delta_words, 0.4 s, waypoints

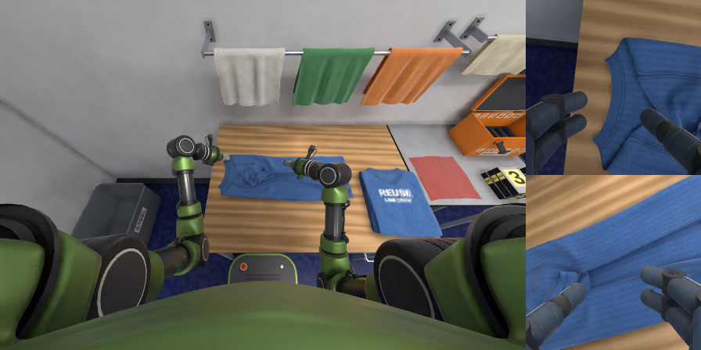R 144 631 399, -2 85 53, 95 18 -27, 48, tips 0 -33 146, 12 32 147, -12 32 147. L -206 677 464, 0 92 39, 100 0 1, 47, tips 0 33 145, 12 -31 147, -12 -32 147. Base. Head 0 60. Camera 1644, 0 87 50, 100 0 0

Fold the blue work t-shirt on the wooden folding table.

R left 166 down 45 near 15 tipnear 15 ccw 14 tipright 6 close 1t500500500i500500500m500500500 L right 7 down 45 away 68 tipnear 9 cw 5 tipleft 1 close 2t500499500i500500500m500500500 B500500500
